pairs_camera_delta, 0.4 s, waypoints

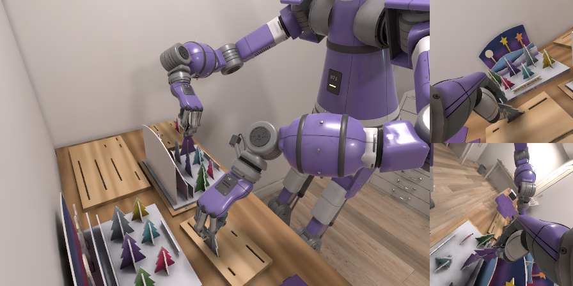R -81 -34 755, -19 93 32, 59 37 -72, 0, tips 15 40 124, 24 54 125, 7 53 125, -11 42 56. L -7 185 560, -10 88 47, 78 -23 59, 13, tips 15 -33 124, 24 -60 126, 7 -61 125, -10 -40 66. Base. Camera 1337, 3 -86 -52

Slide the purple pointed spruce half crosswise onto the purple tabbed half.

R: position x=-1 y=+48 z=+29 rotation rx=-0.3 ry=+0.3 rz=+0.1 grip=+1 thumb thumb_x=+1 thumb_y=+12 thumb_z=-5 index index_x=-1 index_y=-5 index_z=-3 middle middle_x=-1 middle_y=-7 middle_z=-3 ring ring_x=+0 ring_y=+0 ring_z=+0 | L: position x=+0 y=+3 z=+2 rotation rx=-0.1 ry=+0.2 rz=+0.1 grip=+1 thumb thumb_x=+0 thumb_y=+0 thumb_z=+0 index index_x=+0 index_y=+0 index_z=-1 middle middle_x=+0 middle_y=+0 middle_z=+0 ring ring_x=+0 ring_y=+0 ring_z=+0 | base forward=+0 left=+0 turn_left=+0.0
